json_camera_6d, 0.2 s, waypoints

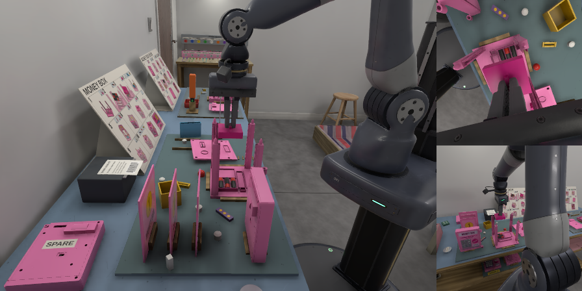R 31 -58 668, -3 90 44, -100 -2 -3, 5. Base. Camera 443, 4 -90 -44
{"arm": {"position": [0.031, -0.058, 0.668], "rotation": [0.018, 0.441, -0.897, -0.999, -0.019, -0.029], "gripper": 0.005}, "base": [0.000, 0.000, 0.000]}

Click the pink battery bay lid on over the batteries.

{"arm": {"position": [0.030, -0.018, 0.687], "rotation": [0.026, 0.441, -0.897, -0.999, -0.017, -0.037], "gripper": 0.000}, "base": [0.000, 0.000, 0.000]}
